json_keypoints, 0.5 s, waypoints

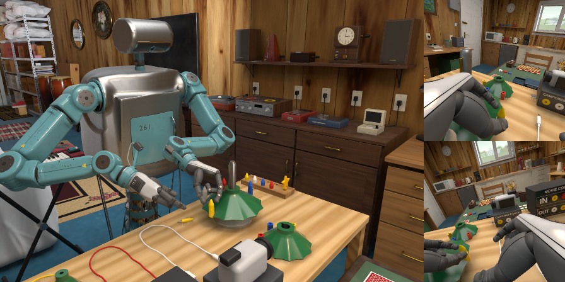R 491 -182 933, 31 76 -58, 92 -38 0, 44, tips 15 6 125, 15 87 126, 6 44 74. L 534 -94 915, 58 -49 -65, -70 -71 -9, 12, tips 15 -27 124, 15 -66 125, 7 -43 70. Base. Camera 1116 -676 1345, -67 68 -29, 72 70 -2
{"right": {"points": [453.6, -273.0, 1001.8, 461.3, -170.1, 932.7, 520.4, -194.6, 932.3], "thumb": [15.4, 6.3, 124.8], "index": [15.1, 87.0, 125.8], "middle": [5.9, 43.7, 74.0]}, "left": {"points": [464.8, -34.8, 993.6, 522.9, -104.9, 913.8, 545.5, -82.2, 916.8], "thumb": [15.0, -27.4, 124.1], "index": [15.0, -65.8, 124.9], "middle": [6.8, -43.4, 70.1]}, "base": [0.0, 0.0, 0.000]}

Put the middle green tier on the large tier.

{"right": {"points": [548.0, -234.7, 1007.5, 564.6, -134.7, 935.9, 620.7, -164.3, 935.7], "thumb": [15.4, 6.4, 124.8], "index": [15.2, 87.2, 125.8], "middle": [5.9, 43.6, 74.8]}, "left": {"points": [425.9, 29.4, 1044.8, 475.1, -49.9, 967.6, 500.4, -29.5, 969.6], "thumb": [15.2, -27.6, 124.1], "index": [15.3, -65.3, 124.9], "middle": [6.3, -43.2, 73.7]}}
